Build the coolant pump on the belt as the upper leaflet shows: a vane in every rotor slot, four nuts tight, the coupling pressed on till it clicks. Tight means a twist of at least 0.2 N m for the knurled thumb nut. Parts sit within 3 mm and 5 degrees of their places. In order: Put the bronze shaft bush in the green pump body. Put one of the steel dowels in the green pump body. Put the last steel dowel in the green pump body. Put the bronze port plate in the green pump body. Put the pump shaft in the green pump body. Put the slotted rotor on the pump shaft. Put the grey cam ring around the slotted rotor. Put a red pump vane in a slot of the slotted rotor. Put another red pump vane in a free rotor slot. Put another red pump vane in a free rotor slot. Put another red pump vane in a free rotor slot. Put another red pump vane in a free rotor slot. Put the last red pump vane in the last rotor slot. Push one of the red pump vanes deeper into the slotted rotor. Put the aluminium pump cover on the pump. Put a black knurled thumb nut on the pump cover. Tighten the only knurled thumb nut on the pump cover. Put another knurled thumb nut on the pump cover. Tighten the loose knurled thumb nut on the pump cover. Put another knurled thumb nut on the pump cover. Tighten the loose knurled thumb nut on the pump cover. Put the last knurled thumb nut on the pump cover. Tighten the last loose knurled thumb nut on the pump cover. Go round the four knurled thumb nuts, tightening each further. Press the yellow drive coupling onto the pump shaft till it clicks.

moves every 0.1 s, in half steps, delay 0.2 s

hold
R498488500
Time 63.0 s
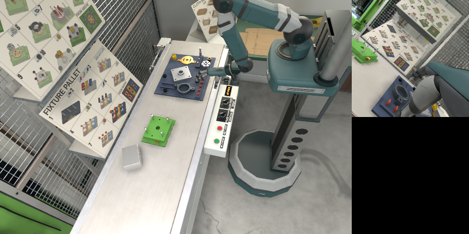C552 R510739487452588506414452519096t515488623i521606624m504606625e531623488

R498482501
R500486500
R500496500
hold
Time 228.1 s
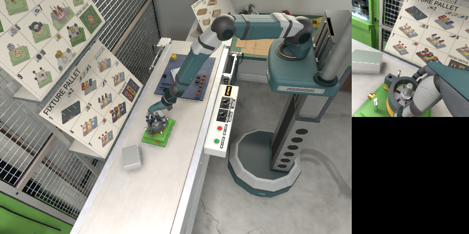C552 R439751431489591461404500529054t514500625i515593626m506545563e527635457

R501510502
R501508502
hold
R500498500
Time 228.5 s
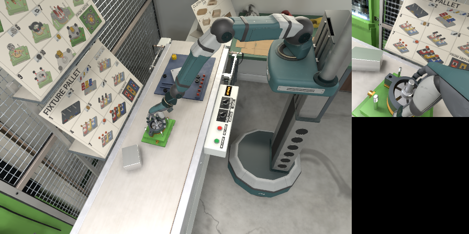C552 R439754431489592461404500529054t515500625i515593626m506545563e527638457

hold
hold
R502498500t503533499i502467498
Rt501511501i500489501
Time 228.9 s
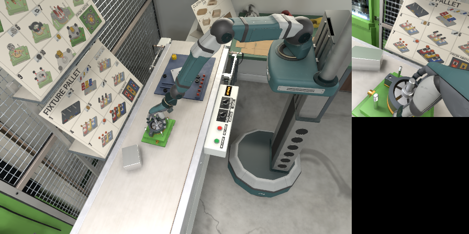C552 R439754431489591461404500529054t515500625i515593626m506545563e526638457

Rt500499500i500501500
Rt500497500i500503500
Rt500496500i500505500
Rt500493499i500508499m500499505
Rm500498507
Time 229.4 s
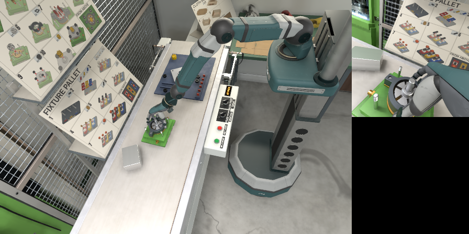C552 R439754431488591461404500529060t515496625i515597626m506545563e527638457

R500502500m500499509
Rm500500506
Rm500501504
hold
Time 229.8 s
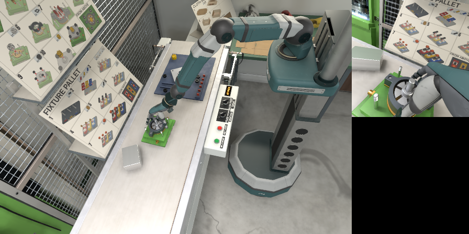C552 R439754431488591461404500529068t514490624i515604624m506543572e526638457

Rt501500500
R500498500m500500501
R500490500
R500480500
R500470500
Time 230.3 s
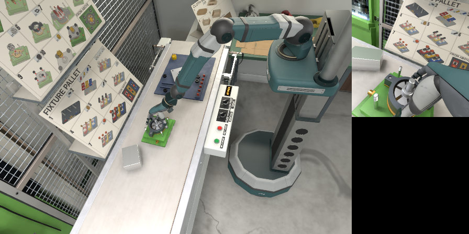C552 R439754431488591461404500529068t515490624i515604624m506544574e526638457

R500460500
R500442500
R500426500
R502424500
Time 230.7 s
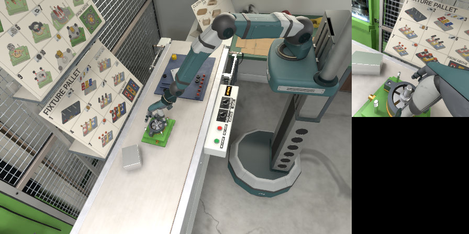C552 R439747431488591461404500529068t515490624i515604624m506543574e528633457

R502436500
R500462500
R498486500
hold
